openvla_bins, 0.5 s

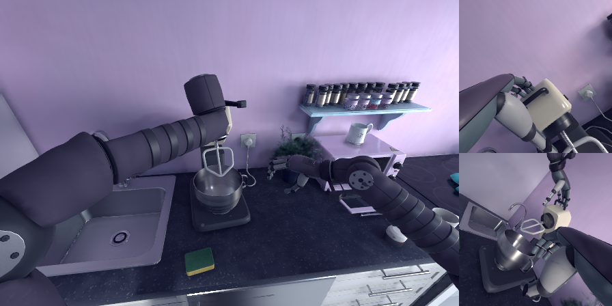R 172 105 680, -44 55 71, -75 -67 5, 60, tips 15 4 139, 21 80 140, 4 79 141, -12 80 136, -27 83 120. L -56 -122 677, -4 47 88, 7 88 -46, 114, tips 15 25 137, 21 -115 139, 4 -116 139, -13 -112 136, -28 -111 118. Camera 699, 0 -85 -53

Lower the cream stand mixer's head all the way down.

128 128 127 128 128 128 134 128 128 128 128 128 128 128 128 128 128 128 128 128 128 128 140 199 109 133 128 129 253 128 128 128 129 132 128 128 133 129 128 128 128 128 128 128
